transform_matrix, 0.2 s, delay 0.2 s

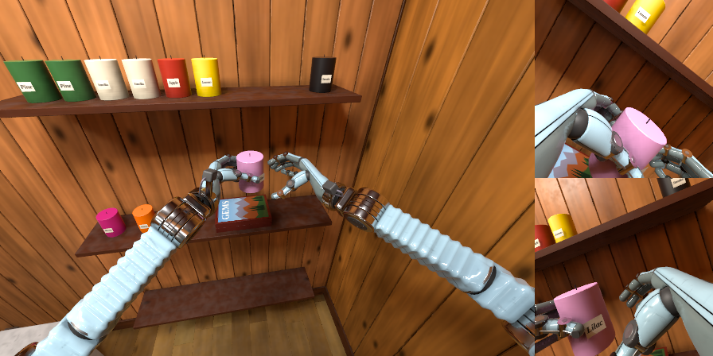R 572 -115 1345, 21 86 -46, 96 -11 24, 101, tips 16 30 127, 25 148 127, 6 148 127, -11 149 122, -26 147 110. L 588 -43 1365, 23 -94 -26, -97 -24 -2, 70, tips 16 -46 129, 24 -133 128, 6 -133 128, -11 -131 122, -28 -131 107. Head -9 33. Camera 99 -15 1662, 83 -14 -55, -16 -99 0
right matrix: -0.158 0.964 0.215 0.572 0.497 -0.110 0.860 -0.115 0.853 0.243 -0.462 1.345; gripper: 0.101; thumb: 0.016 0.030 0.127; index: 0.025 0.148 0.127; middle: 0.006 0.148 0.127; ring: -0.011 0.149 0.122; little: -0.026 0.147 0.110
left matrix: 0.044 -0.971 0.234 0.588 -0.255 -0.238 -0.937 -0.043 0.966 -0.019 -0.259 1.365; gripper: 0.070; thumb: 0.016 -0.046 0.129; index: 0.024 -0.133 0.128; middle: 0.006 -0.133 0.128; ring: -0.011 -0.131 0.122; little: -0.028 -0.131 0.107
head: -0.164 0.579

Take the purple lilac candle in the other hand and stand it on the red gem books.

right matrix: -0.158 0.964 0.216 0.573 0.497 -0.111 0.861 -0.114 0.853 0.243 -0.461 1.306; middle: 0.006 0.147 0.127; little: -0.027 0.151 0.106
left matrix: 0.043 -0.971 0.236 0.587 -0.254 -0.239 -0.937 -0.043 0.966 -0.019 -0.256 1.327; gripper: 0.056; thumb: 0.017 -0.057 0.129; index: 0.024 -0.120 0.128; middle: 0.007 -0.127 0.127; ring: -0.011 -0.128 0.122
head: -0.164 0.577
